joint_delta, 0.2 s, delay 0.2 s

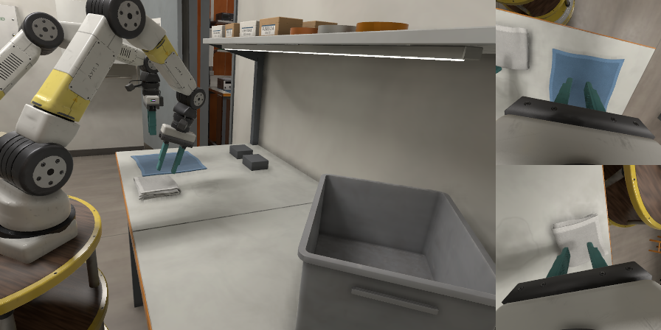R joints 6 26 -8 106 6 62 -60, 501 -216 80, -23 23 -94, -66 67 33, 41. L joints -14 42 12 71 -17 72 -17, 669 -37 154, 0 0 -100, 72 70 0, 30. Camera -386 -834 473, 89 32 -33, 36 -93 6

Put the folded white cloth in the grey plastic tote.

R387412469654384305651505 L500500500501500499500500
